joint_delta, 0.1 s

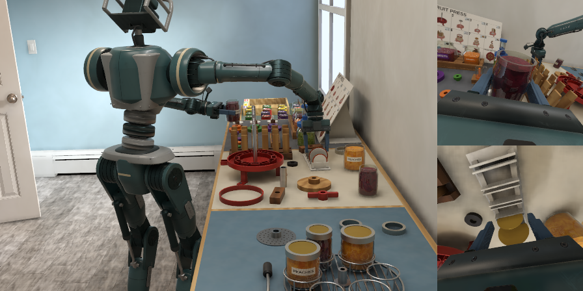R joints 89 69 -121 69 -86 73 -30, 390 -578 60, -22 -13 -97, 49 -87 0, 72. L joints 59 19 -89 82 11 12 -131, 495 -146 169, 25 -96 -9, -97 -26 0, 65. Torso joints 462. Base. Camera -1574 -1289 699, 82 49 -28, 50 -86 -5

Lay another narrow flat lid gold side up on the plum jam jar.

R480490500487507482498500 L500501501501500500500490 B500500500
